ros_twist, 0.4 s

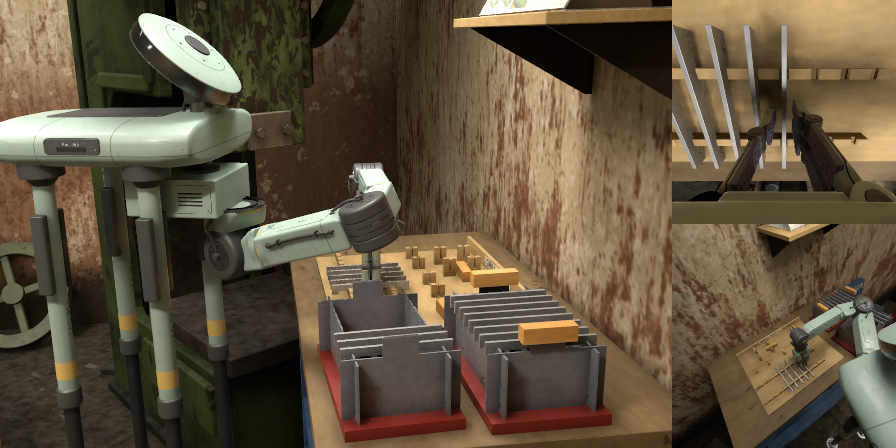R 477 218 55, 0 0 -100, 32 -95 0, 21. Base. Camera 775 -1408 630, -22 94 -26, 98 22 -3

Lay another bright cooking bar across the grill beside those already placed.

twist: {linear: {x: 0.000, y: 0.000, z: -0.023}, angular: {x: 0.00, y: 0.00, z: 0.00}}
gripper: {position: 0.021}
cmd_vel: {linear: {x: 0.000, y: 0.000}, angular: {z: 0.000}}
